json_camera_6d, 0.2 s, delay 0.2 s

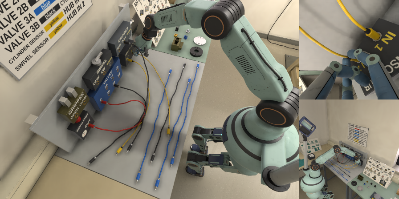R -75 -280 1010, -39 35 85, -86 -48 -20, 16, tips 0 28 101, 9 -1 146, -10 -1 146. Base. Camera 787, 1 -51 -86
{"arm": {"position": [-0.075, -0.280, 1.010], "rotation": [-0.336, 0.808, -0.485, -0.856, -0.476, -0.199], "gripper": 0.016, "thumb": [0.000, 0.028, 0.101], "index": [0.009, -0.001, 0.146], "middle": [-0.010, -0.001, 0.146]}, "base": [0.000, 0.000, 0.000]}

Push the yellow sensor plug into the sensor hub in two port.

{"arm": {"position": [-0.065, -0.277, 1.008], "rotation": [-0.336, 0.809, -0.483, -0.854, -0.478, -0.206], "gripper": 0.003, "thumb": [0.000, 0.027, 0.100], "index": [0.000, 0.003, 0.143], "middle": [0.000, 0.003, 0.142]}, "base": [0.000, 0.000, 0.000]}
